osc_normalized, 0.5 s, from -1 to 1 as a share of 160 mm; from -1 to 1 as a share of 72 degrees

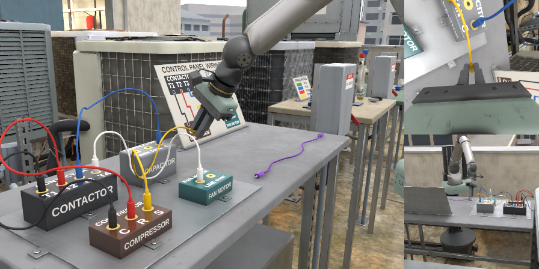R 653 -59 105, 42 -26 -87, 55 -69 47, 12. Base. Camera 641 851 328, 0 -97 -25, -100 0 1

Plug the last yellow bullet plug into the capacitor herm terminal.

[0.191, 0.283, 0.238, 0.264, -0.202, -0.136, 1.00, 0.000, 0.000, 0.000]
